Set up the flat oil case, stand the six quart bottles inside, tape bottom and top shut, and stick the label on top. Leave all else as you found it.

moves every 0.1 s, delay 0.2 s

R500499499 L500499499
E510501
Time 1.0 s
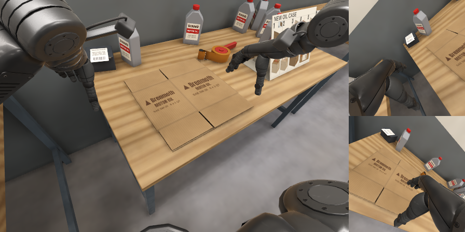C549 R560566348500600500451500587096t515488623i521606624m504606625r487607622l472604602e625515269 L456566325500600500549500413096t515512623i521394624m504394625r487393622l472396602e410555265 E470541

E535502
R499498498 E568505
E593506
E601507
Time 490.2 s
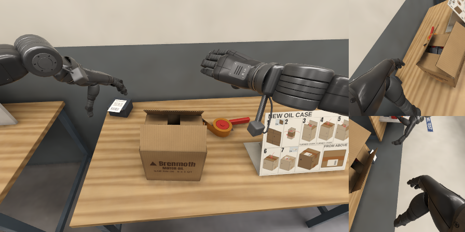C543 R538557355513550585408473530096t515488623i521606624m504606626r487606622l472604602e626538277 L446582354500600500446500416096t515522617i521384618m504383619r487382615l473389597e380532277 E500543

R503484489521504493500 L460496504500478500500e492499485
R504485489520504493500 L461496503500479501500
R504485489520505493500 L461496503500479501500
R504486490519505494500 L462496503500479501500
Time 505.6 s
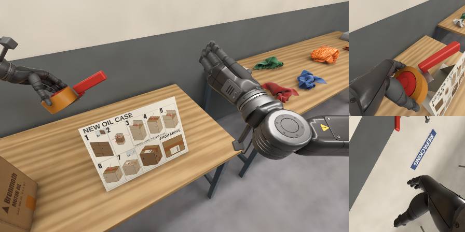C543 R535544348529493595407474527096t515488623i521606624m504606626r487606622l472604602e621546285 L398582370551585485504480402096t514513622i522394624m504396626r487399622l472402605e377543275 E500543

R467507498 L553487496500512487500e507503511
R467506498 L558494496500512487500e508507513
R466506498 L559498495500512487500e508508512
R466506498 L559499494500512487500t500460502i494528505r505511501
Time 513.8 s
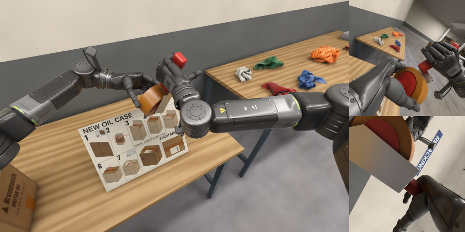C543 R505553367531492595408472528046t513474617i520533606m505537567r491531564l483530590e590551308 L483577357571538441435503424096t515513622i521394624m504397626r487399622l472402605e400568298 E500543

Ri498499495m500503496r499504497l502499495
Ri497499495m500503495l502499494
Ri498500495r499503496l502499494
Rm500503494r499503495l502500494
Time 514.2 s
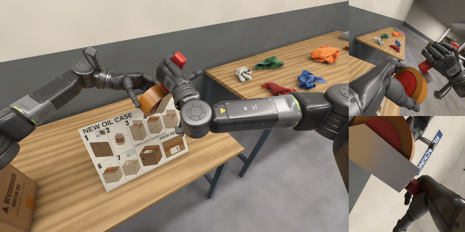C543 R505553367531492595408472528045t513474617i518530598m505538566r491533563l483528584e590551308 L483577357571538441435503424096t515513622i521394624m504397626r487399622l472402605e400568298 E500543

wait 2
Lt497460502i496527505r504510501
Rt501505503i502500496m500503498l501503498
Rt502515506i502499494m500504497r500503496l501500495
Rt504524507r501503495l501500494
Rt504528506l502500494
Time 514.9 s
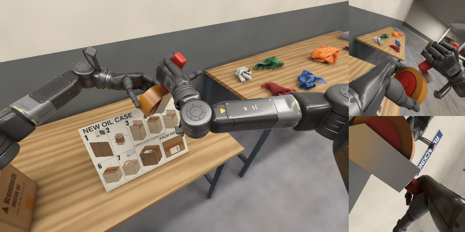C543 R505553367531491595408472528045t513474617i517530593m505538566r490534563l483528577e590551308 L483577357571538441435503424096t515513622i521394624m504397626r487399622l472402605e400568298 E500543

Rt504534505m500503496r500503494l502501495
Rt504539501m500503495l501502495
Rt504542496m500503494r499502493l501502495
Rt504545487l500502496 L502498498500501499500
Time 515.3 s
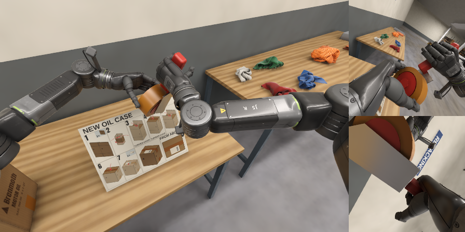C543 R505553367531491595408473528013t518506626i518529588m505539566r491534563l482528570e590551308 L483577357571538441435503424096t515513622i521394624m504397626r487399622l472402605e400568298 E500543

Rt498544482m500502493r498502493l500502495
Rt499542479i500497499l500502495
Rt501538475l501502495 L502498498
Rt503535474m501502493r499502493l501502495
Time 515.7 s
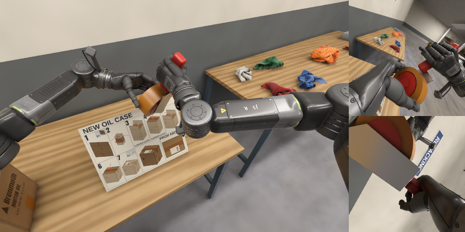C543 R505553367531491595408473528000t520536623i519534589m505540565r490534562l481530564e590551308 L483577358571538441435503424096t515513622i521394624m504397626r487399622l472402605e400568298 E500543

Rt504533473r500502492l502503495
hold
Rt488505503i500495489m500502498r501504496l501503497
Rt495520493i500494488m500503497r501504497
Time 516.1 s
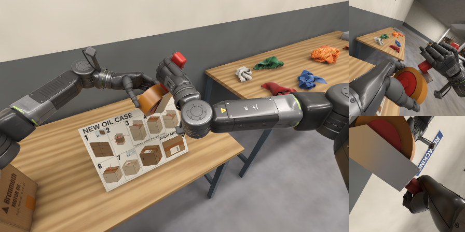C543 R505553367531492595408473528000t520550612i520537587m506539565r490534562l480532561e590551308 L483577358571538441435503424096t515513622i521394624m504397626r487399622l472402605e400568298 E500543

Rt501530481m499504497l500503496
Rt504532478m500503495r500503495l500502495
Rt503530478m500502494r500502493
Rt503528478m501502492r499501491
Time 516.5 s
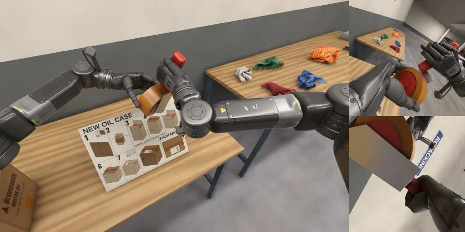C543 R505553367531492595408473528000t512553613i520536580m505541566r491536563l480533561e590551308 L483577358572538441436503424096t515513622i521394624m504397626r487399622l472402605e400568298 E500543

Rt505528478i499495496m501501491r499501490
Rt507527479m502501491r499501490
Rr499501490
Lt498460502
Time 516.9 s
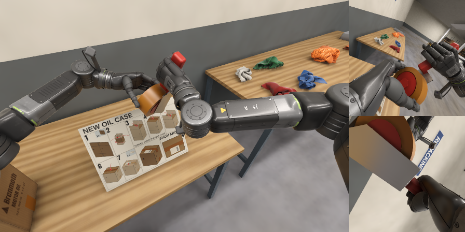C543 R505553367531492595408473528000t509558607i520537579m506541565r490535562l479533561e590551308 L483577358572538441436503423096t515513622i521394624m504397626r487399622l472402605e400568297 E500543

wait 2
L503499498t498481504i498512504m501509501r502505501
Lt499500500i500499500m500500501r500500501
Lt500501500m500499500r500499500l500499500
L502499498i500498499m500498500r500498500l500498499
Lt501499500i500499499m500498499r500498500l500498499
Lm500497498r500497500l500497499
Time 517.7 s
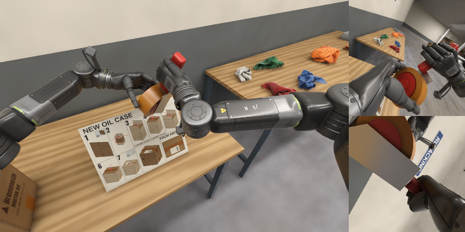C543 R505553367531491595408473528000t509559607i520538579m506541565r490535562l480533561e590551308 L483576358572537441435504424096t514518621i520394624m504396626r487398623l472401605e400568298 E500543

L501500498500500501500t501503498i500491495m500492496r500492496l500490494
Lt501509495i501483488m500488493r501490494l500486490
Lt502514490i501480483m500483488r500483489l499484487
Lt503515488i500483486m501484488r500485490l497485486
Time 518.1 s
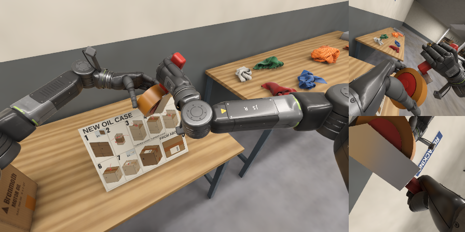C543 R505553367530491595408473527000t509559607i520538579m506541565r490535562l480533561e590551308 L483577357571537441435503424096t514522618i520391623m503390623r487392620l472394601e400568298 E500543

Lt500509491i500490492r500485488l497488488
L500498499t500503496m500494495
L495495504t499500499l499496495
R502498499 L488491510t497499500r500498499
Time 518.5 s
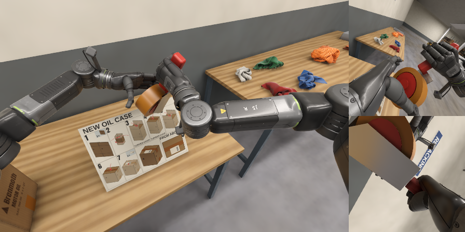C543 R505553367531491595408473527000t508559607i521538579m506541565r490535562l480533561e590551308 L483577357571538441435503424096t516537606i521370607m504372610r487373607l470378587e400568298 E500543

R503498499 L478486519501499500500t499499500
R507497501498501501500 L473482524502499501500m500499500e515490513
R518495505497503502500 L483484523505497503500e513489511
R531493510495505503500 L501488517508495506500e509491508
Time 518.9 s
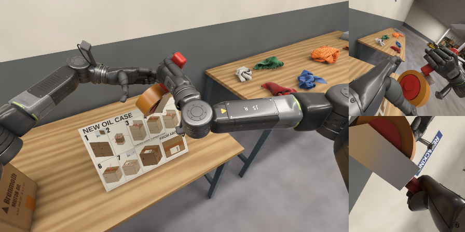C543 R505553367531491595408473527000t509559607i521538579m506541565r490535562l480533561e590551308 L478573363572538442436504423096t515536606i521370607m504370608r487369604l470376584e402567299 E500543

R544491514493507504500 L521495510512492509500e500493501
R552489515491507504500 L533497504515491510500e497494500
R557487516490508505500 L539500501516490511500
R559488516490509505500e531487478 L539501500516490511500
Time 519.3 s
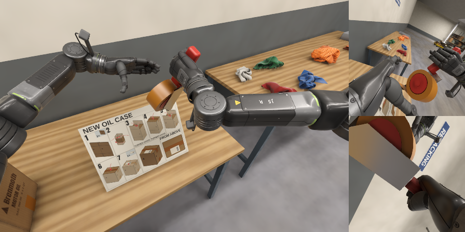C543 R518552372537498593411473536000t509559607i521538579m506541565r490535562l480533561e597549305 L479570370572550452441507420096t515536606i521370607m504369608r487369605l470376584e405563302 E500543

R559488516490509505500e529486477 L539501500516489511500
R560489516490509504500e528487476 L539501500516489511500
R560488514490509505500e526490476 L540500499516490511500
R561488513490509505500e525490475 L540501498517490511500
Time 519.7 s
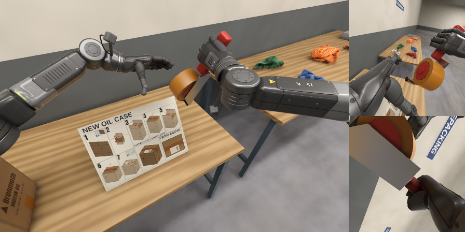C543 R540548378547512587417474549000t509559607i521539578m506541565r490535562l480533561e609544296 L493571371568568474450517415096t515536606i521370607m504369608r487369605l470376584e403559302 E500543

R561489512490509505500e520489477 L541503497517490511500
R560488511490509505500 L540502496516490510500
R558488510490509505500 L540502495516490510500
R558488510491509505500 L539502495516490511500
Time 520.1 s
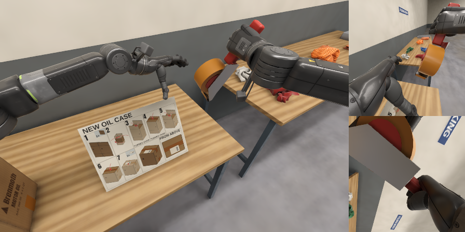C543 R563545383556524579424477561000t509559607i521539578m506541565r490535562l480533561e618540287 L508573372559581498458529414096t515536606i521370607m504369608r487369605l470376584e406550304 E500543

R557488509491508504500 L539502495516490511500
R557488509490509505500e508491487 L539502496517489511500
R557487508490509505500e505489490 L539502495517489510500
R557487508491509505500e503491493 L539502495517490510500
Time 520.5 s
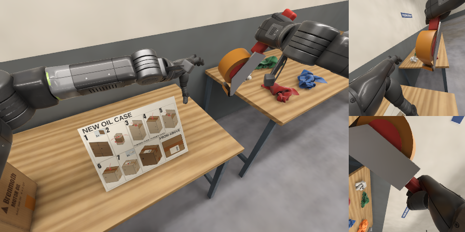C543 R586542387564536569433482572000t509559607i521539578m506541565r490534562l480533561e623538280 L523575372546586522464540416096t515536606i521370607m504369608r487369605l470376584e416544309 E500543

R557488507491508504500e501492496 L537502494516490510500
R554488506491508504500e499492498 L534502494515491510500
R543489505493507504500e497492501 L526502494511493507500
R528492503495505504500 L518502495508495505500
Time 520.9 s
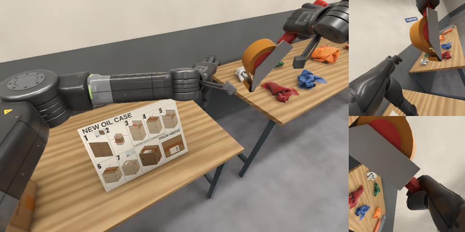C543 R609539390569546556442488581000t510559607i521539578m506541565r490534562l480533561e625535277 L537576371530584545468553422096t515536606i521370607m504369608r487369605l470376584e434547314 E500543

R511495501 L507500498
R501496499 L501499498502499501500
hold
hold
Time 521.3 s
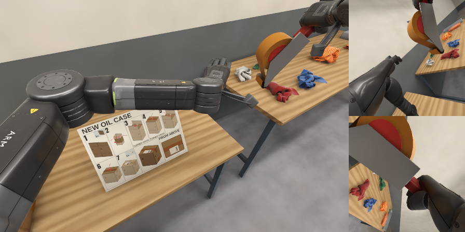C543 R619537392571551549447491585000t510559607i521539578m506541565r490534562l480533561e623533277 L543577370522581554469559425096t515536606i521370607m504369608r487369605l470376584e445547315 E500543

hold
R500498498499500502500
hold
L497499499
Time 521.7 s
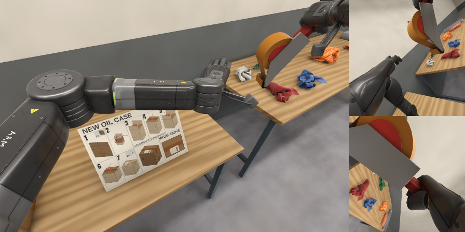C543 R619537392571551549447491584000t510559607i521539578m506541565r490534562l480533561e624533277 L543577370522581555469559425096t515536606i521370607m504369608r487369605l470376584e445547315 E500543

hold
hold
hold
R498498498
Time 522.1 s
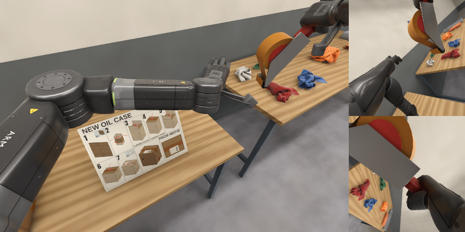C543 R619537392570551549447492585000t510559607i521539578m506541565r490534562l480533561e623533277 L543577370522581555469559425096t515536606i521370607m504369608r487369605l470376584e445547315 E500543

hold
B500501500
B498505501
B496510503
R496496497500500502500 B493517505
L495497497 B491523507
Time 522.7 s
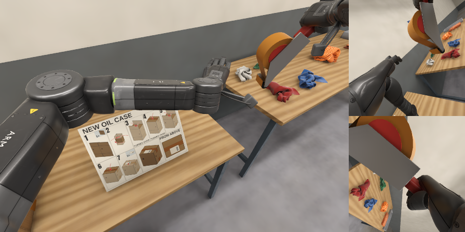C543 R619538392570552549447492585000t510559607i521539578m506541565r490534562l480533561e623533277 L542578370522581554469559425096t515536606i521370607m504369608r487369605l470376584e444547314 E500543

B488529509
B486535511
B484540512
B482545514
